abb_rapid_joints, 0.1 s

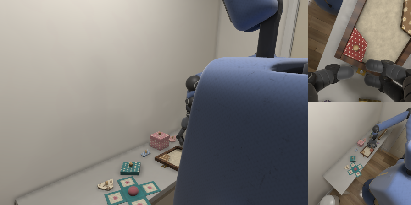R joints 111 51 -119 130 -73 2 130, 574 -276 55, 0 0 -100, 80 60 0, 19, tips 0 -22 158, 15 20 160, -15 20 160. Torso joints 618. Base. Camera -231 486 578, 82 -52 -24, -53 -84 2
MoveAbsJ [111.3,51.3,-119.2,130.5,-72.6,1.8,129.5], vmax, fine, tool0;
g_MoveTo 19.0;
Set_thumb [0.0,-21.7,158.3];
Set_index [15.2,19.8,160.3];
Set_middle [-15.2,19.7,160.2];
Set_torso [618.3];
Set_base [0.0,0.0,0.0];

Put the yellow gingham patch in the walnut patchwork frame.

MoveAbsJ [112.6,52.0,-120.7,126.1,-72.1,3.3,106.3], vmax, fine, tool0;
g_MoveTo 18.7;
Set_thumb [0.0,-21.8,158.2];
Set_index [15.2,19.9,160.2];
Set_middle [-15.2,19.0,160.0];
Set_torso [616.8];
Set_base [0.0,-0.1,0.0];
